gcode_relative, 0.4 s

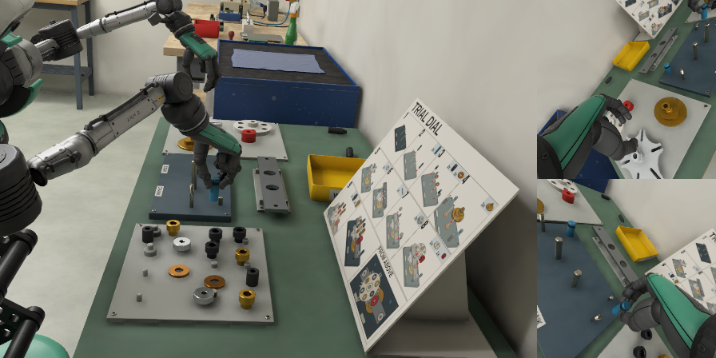R 590 -99 73, -1 1 -100, 89 45 0, 9, tips 15 36 124, 24 60 125, 6 59 125, -10 43 56, -22 42 51. L 543 385 138, 0 0 -100, -89 45 0, 35, tips 15 -21 124, 23 -72 125, 6 -72 125, -10 -40 66, -21 -39 60. Base. Camera 576 -1062 505, 11 91 -40, 99 -8 9

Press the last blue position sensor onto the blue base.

T1 G91 G1 X9.2 Y22.4 Z-3.3 A0.0 B0.0 C0.0 S0.0
T1 M100 (thumb) -1.2 -5.7 2.9
T1 M100 (index) 1.1 2.4 1.6
T1 M100 (middle) 0.2 3.5 1.9
T2 G91 G1 X0.0 Y0.0 Z0.0 A0.0 B0.0 C0.0 S35.7
